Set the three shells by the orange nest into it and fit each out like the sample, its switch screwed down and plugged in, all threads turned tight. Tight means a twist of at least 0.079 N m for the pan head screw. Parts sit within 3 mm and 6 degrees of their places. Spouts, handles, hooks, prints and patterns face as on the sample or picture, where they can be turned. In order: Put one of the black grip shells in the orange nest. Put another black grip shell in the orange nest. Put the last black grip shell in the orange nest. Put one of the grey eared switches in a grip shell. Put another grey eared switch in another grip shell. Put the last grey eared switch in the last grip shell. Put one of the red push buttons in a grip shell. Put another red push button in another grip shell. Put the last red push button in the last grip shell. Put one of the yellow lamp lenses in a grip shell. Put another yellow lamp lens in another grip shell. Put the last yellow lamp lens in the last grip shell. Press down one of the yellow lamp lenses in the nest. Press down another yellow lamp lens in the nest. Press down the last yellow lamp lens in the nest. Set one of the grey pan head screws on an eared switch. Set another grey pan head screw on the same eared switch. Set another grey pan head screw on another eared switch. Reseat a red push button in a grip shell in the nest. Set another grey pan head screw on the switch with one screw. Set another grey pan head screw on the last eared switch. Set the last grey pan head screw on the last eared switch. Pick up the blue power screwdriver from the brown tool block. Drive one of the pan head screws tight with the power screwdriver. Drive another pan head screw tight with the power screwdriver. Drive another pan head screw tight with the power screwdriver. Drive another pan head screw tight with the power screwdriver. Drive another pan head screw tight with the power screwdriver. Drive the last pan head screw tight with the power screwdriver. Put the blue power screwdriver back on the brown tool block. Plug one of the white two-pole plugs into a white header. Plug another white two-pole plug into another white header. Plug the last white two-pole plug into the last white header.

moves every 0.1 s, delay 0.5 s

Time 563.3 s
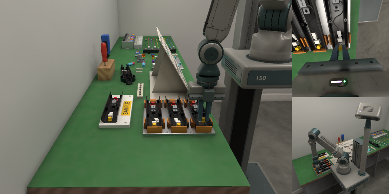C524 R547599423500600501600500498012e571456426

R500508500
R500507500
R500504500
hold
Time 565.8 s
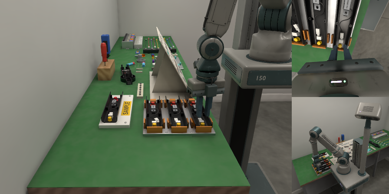C524 R547596426499600500596500526019e571453430

R500501506500481500500
R500501506500481500500
R500500505500481500500
R500500505500481500500
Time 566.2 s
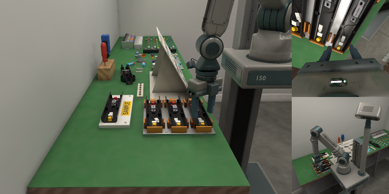C524 R547596428499600500585500552069e568452434

R500500505500481500500
R500501505500481500500
R500501505500481500500
R501501506500481500500
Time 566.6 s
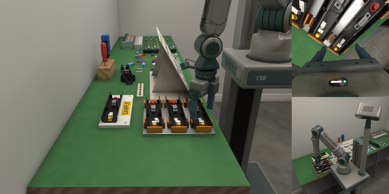C524 R547596431500600500567500574096e566452437

R500500506500481500500
R500500506500481500500
R500501505500481500500
R500502504500483500500
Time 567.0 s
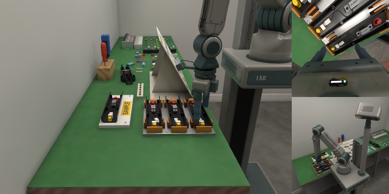C524 R547596433500600500544500590096e564452440

R500504504500487500500
R500503502500492500500
R500501501
hold
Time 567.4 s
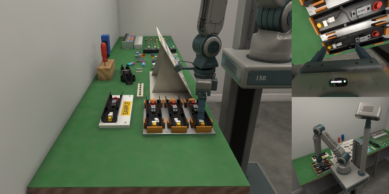C524 R547597435500600500518500598096e562452443

hold
R499504501
R499508501500501500500
R500510501
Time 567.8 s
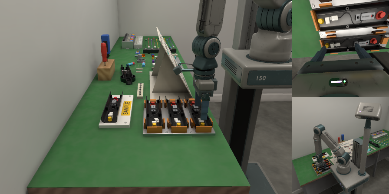C524 R547598436500600500501500600096e561453444

R500510501
R500509501501500500500
R500508500
R500508500502500500500
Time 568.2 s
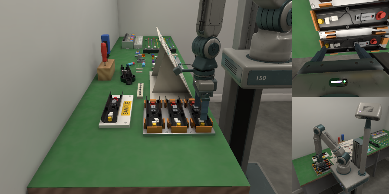C524 R547599437500600500501500600096e560453444

R500510501503500500500
R500512501503500500500
R500514501503500500500
hold
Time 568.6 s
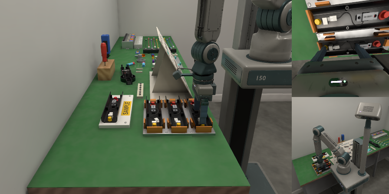C524 R547602437500600500502500600096e557457443

R500514501
hold
hold
R500510501
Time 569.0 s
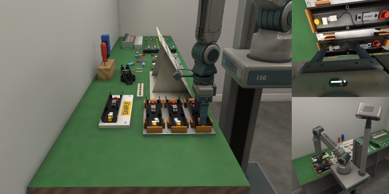C524 R547603437500600501502499600096e557457441

R500505501502500499500
R500497500501500500500
R499488500500501500500
R493482500
R483483501500500500500
R469491500
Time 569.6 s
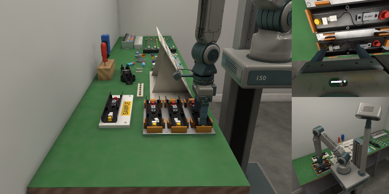C524 R547603437500600500502500600096e557457442

R460498500
R460503501e483511510
R467505500
R481504500
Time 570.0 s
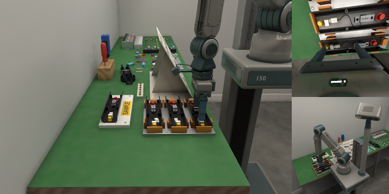C524 R545598437500600500502500600096e559454444

hold
R500500500
hold
hold
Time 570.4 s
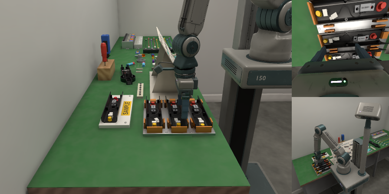C524 R529597437500600500502500600096e556455448

hold
R501500500
hold
R501500499
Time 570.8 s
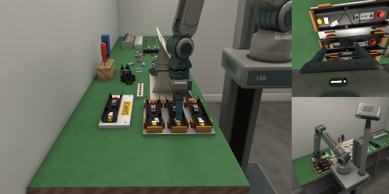C524 R526598437500600500502500600096e554457450

hold
hold
hold
R500506500500499500500
R500511500
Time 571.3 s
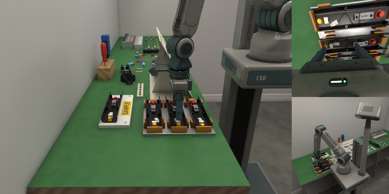C524 R526598437500600500502500600096e554457450

R500512500
R500511500
R501510500501500500500
R500510500502500500500
R500513501503500500500
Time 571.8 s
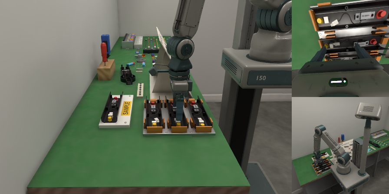C524 R527599437500600500501500600096e553457449

R500514501504500500500
R500515501
hold
hold
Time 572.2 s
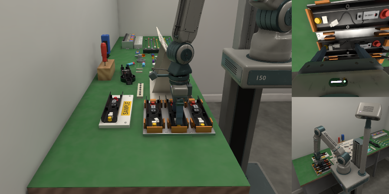C524 R526603437500600500501500600096e551460448

hold
R500511501503500499500
R500505500501500499500
R500497500
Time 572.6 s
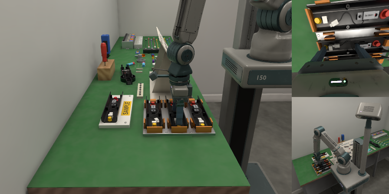C524 R526603437499600501501499600096e551461447

R499489500500500500500
R493483500
R483483501
R469491500
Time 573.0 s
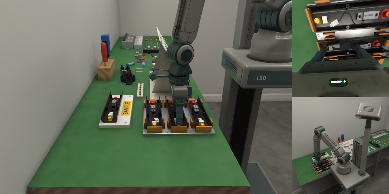C524 R526603437500600500501500600096e551461447

R459498500
R460503500
R467505500
R481503500
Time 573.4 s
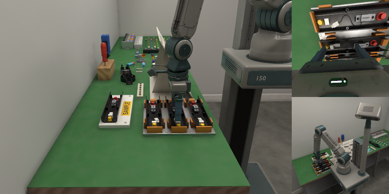C524 R525598437500600500501500600096e553458449

hold
hold
hold
R500505500500501501500
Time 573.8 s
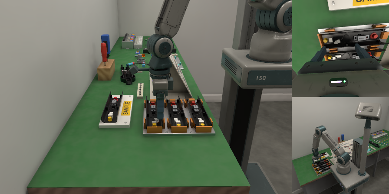C524 R509597437501600500501500600096e549461452

R500509500
R500510499
R500509499
R500509500
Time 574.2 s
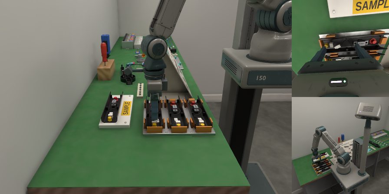C524 R506598437500600500501500600096e547463452

R500509500
R500509501502500500500
R500511501503500500500
R500513501503500500500
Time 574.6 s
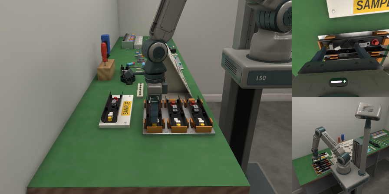C524 R506601437500600500502500600096e546465452

R500515501503500500500
hold
hold
R500511501502500499500
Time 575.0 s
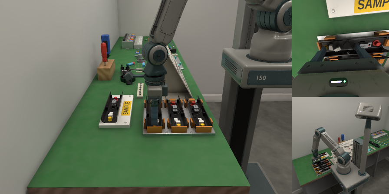C524 R506603437499600501502499600096e545467451

R500506501501500499500
R500497501
R500489501500501500500
R497482505499504500500
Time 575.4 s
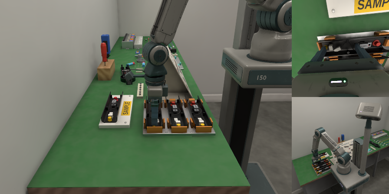C524 R506603437499600501502499600096e545467450

R495482511500508500500
R491490517500513500500
R488497521500517500500
R487500525500519500500
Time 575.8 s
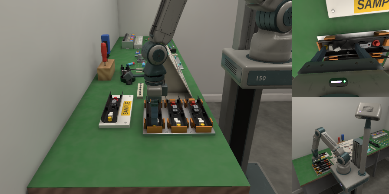C524 R506602437500600501502499600096e545467451

R487500525500520500460
R487500525500520500460
R487500524500519500460
R487501525500519500460
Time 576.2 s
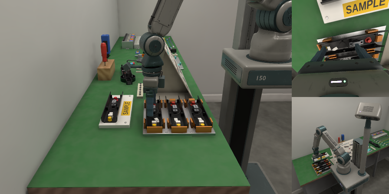C524 R503596442500600500516500599096e547462454

R488500524500519500500
R489500524501519500500e495504511
R489500525500519500500e495504511
R491501526500519500500e495504509
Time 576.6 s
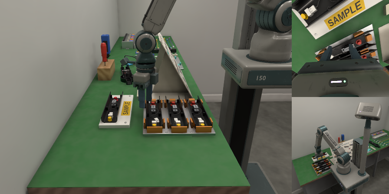C524 R498596453500600500543500590056e545463458

R493500526500519500500
R495500525500519500500
R497500526500519500500
R499500526500519500500
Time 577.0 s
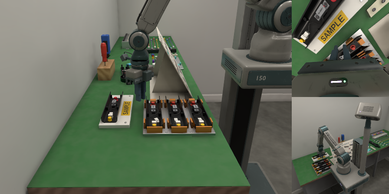C524 R493596463500600500566500575016e543465462

R500500527500519500500
R502500527500519500500
R503500528500519500500
R503500527500519500500
